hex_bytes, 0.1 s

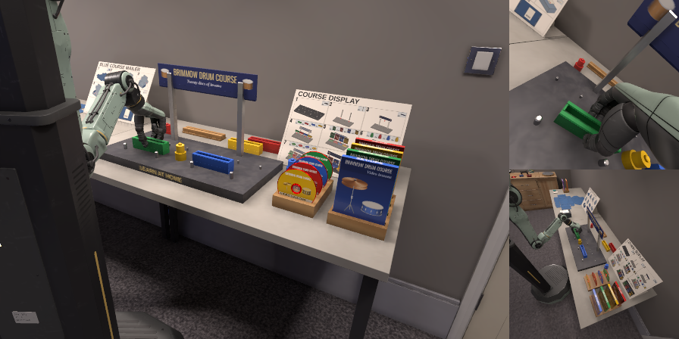R -375 417 1149, 1 100 0, 47 0 88, 31, tips 20 30 148, 31 79 150, 9 80 149, -14 48 76. Base. Camera 485, 2 41 91, 100 -4 0

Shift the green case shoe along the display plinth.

87B86478E800800800DC3800800800800800800800800800800800800800800800
